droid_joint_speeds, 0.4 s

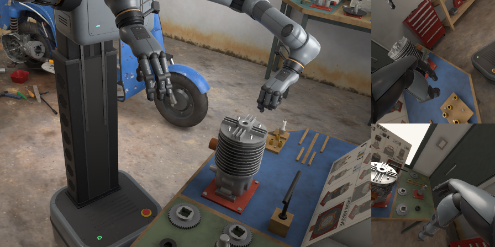R joints 93 83 -76 132 -115 77 -97, 476 -134 344, 13 -1 -99, 98 -13 13, 96, tips 17 -13 122, 29 106 123, 6 107 125, -18 107 121. L joints 26 73 -30 99 110 -72 -68, 511 310 153, 0 -1 -100, -6 100 -1, 8, tips 17 -29 123, 25 -63 124, 6 -44 75, -13 -40 66. Torso joints 706. Base. Camera 1098 -606 755, -60 58 -55, 65 76 9

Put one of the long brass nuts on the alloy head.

[0.00, 0.00, 0.00, 0.00, 0.00, 0.00, 0.00, 0.00, 0.000, 0.000, 0.000, 0.000, 0.000, 0.000, 0.000, 0.000, 0.000, 0.000, 0.000, 0.000, 0.15, -0.40, -0.22, -0.54, -0.15, -0.40, -0.85, 0.89, 0.000, 0.005, 0.003, 0.000, -0.003, 0.003, 0.000, 0.000, 0.000, 0.000, 0.000, 0.000, 0.000, 0.000, 0.000, 0.000]
